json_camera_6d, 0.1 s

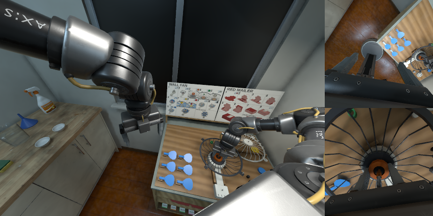R 367 319 709, 0 78 63, 89 28 -35, 49. L -67 106 401, 0 78 63, 93 -23 29, 110. Base. Head -22 39. Camera 1637, 0 -78 -63
{"right": {"position": [0.367, 0.319, 0.709], "rotation": [0.451, -0.564, 0.692, 0.893, 0.282, -0.352], "gripper": 0.049}, "left": {"position": [-0.067, 0.106, 0.401], "rotation": [-0.371, -0.584, 0.722, 0.928, -0.234, 0.289], "gripper": 0.110}, "base": [0.000, 0.000, 0.000], "head": [-0.381, 0.680]}

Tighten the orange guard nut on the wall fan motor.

{"right": {"position": [0.366, 0.320, 0.708], "rotation": [0.443, -0.567, 0.695, 0.897, 0.277, -0.345], "gripper": 0.064}, "left": {"position": [-0.067, 0.107, 0.400], "rotation": [-0.371, -0.584, 0.722, 0.929, -0.234, 0.288], "gripper": 0.110}, "base": [0.000, 0.000, 0.000], "head": [-0.381, 0.680]}
